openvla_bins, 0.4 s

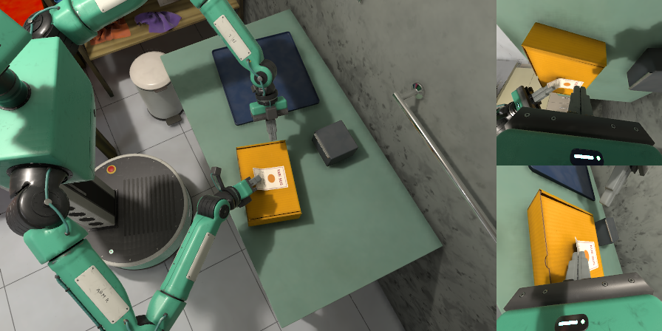R 26 46 1143, 60 -37 71, 61 -37 -70, 0. L 80 -95 1149, 16 85 49, 97 -23 8, 0. Base. Camera 1187, 0 -36 -93

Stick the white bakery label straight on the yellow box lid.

128 128 128 128 128 128 9 133 146 125 128 128 128 12 128 128 128
